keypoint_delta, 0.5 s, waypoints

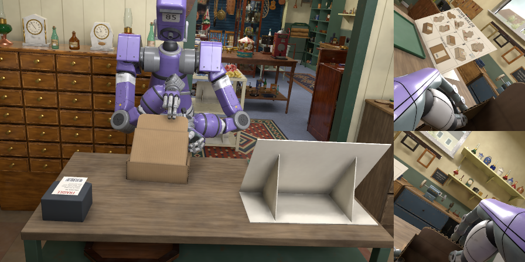R -68 420 1329, -3 78 -62, -4 -62 -78, 16, tips 15 31 125, 24 61 126, 6 62 126, -10 40 66. L 3 525 1286, -39 13 -91, -92 -10 38, 0, tips 14 -40 124, 23 -54 125, 6 -55 125, -10 -43 56. Base. Camera 630, 2 33 94, 100 -7 0

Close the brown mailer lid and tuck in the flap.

R500500500499490488500510513t500511500i500490500m500489500r500500500 L501500500498500500498500500t501487495i498508497m499508497r500501500 B500500500
